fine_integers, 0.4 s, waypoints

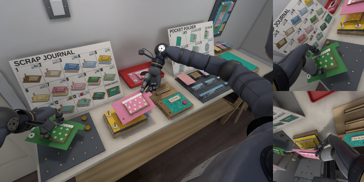R 508 -88 122, -52 84 -16, 3 -17 -98, 0, tips 14 40 124, 24 51 125, 6 53 124, -10 42 56, -22 41 51. L 509 301 94, 0 0 -100, -83 56 0, 57, tips 14 -11 125, 24 -81 126, 7 -85 125, -10 -43 56, -22 -41 51. Base. Camera 106 206 598, 61 -39 -69, -50 -86 6
50768,-8845,12171,-17045,-4311,4559,0,1443,3972,12386,2406,5092,12534,556,5270,12438,-1012,4244,5606,-2185,4149,5109,50909,30066,9381,14640,-27764,-17,5683,1413,-1119,12452,2447,-8062,12561,706,-8542,12544,-1008,-4330,5559,-2177,-4148,5137,0,0,0

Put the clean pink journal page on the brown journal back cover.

50716,-8348,11963,-16991,-4073,4751,0,1786,6015,11529,2082,4010,12068,508,4546,12083,-1065,4197,5651,-2112,4071,5174,50886,30036,9408,14638,-27765,-12,4215,1680,-4154,11822,2283,-6564,12359,627,-7010,12245,-1022,-4363,5530,-2135,-4145,5141,1,-4,-2
